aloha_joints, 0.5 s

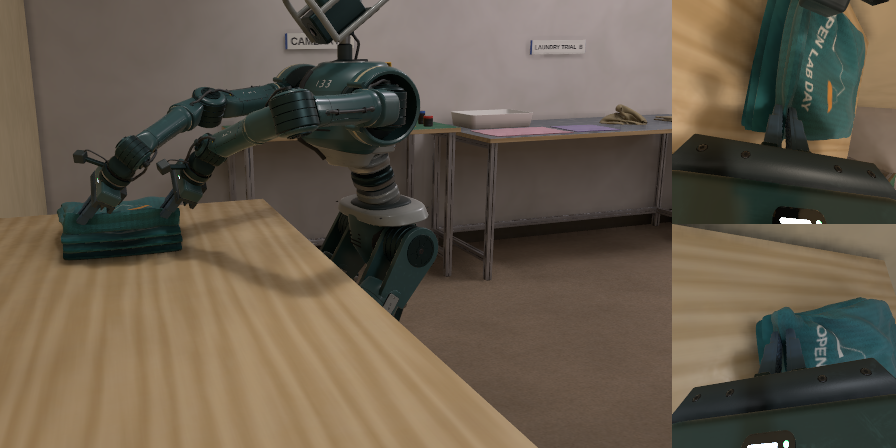R joints 90 -13 -121 33 -108 75 56, 682 -62 902, 50 -47 -73, -15 -88 46, 8. L joints 93 27 -110 105 58 -35 96, 499 -32 902, 41 -54 -73, -14 -83 54, 7. Torso joints 365. Base. Camera 899 1605 1269, -45 -86 -24, -88 47 -1
[1.626, 0.479, -1.917, 1.838, 1.009, -0.612, 1.681, 0.06, 1.568, -0.224, -2.118, 0.569, -1.886, 1.301, 0.971, 0.07, 0.365, 0.000, 0.000, 0.000]

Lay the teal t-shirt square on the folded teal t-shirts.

[1.581, 0.503, -1.940, 1.806, 1.017, -0.493, 1.655, 0.05, 1.492, -0.298, -2.160, 0.433, -1.919, 1.292, 0.926, 0.04, 0.367, 0.000, 0.000, 0.000]
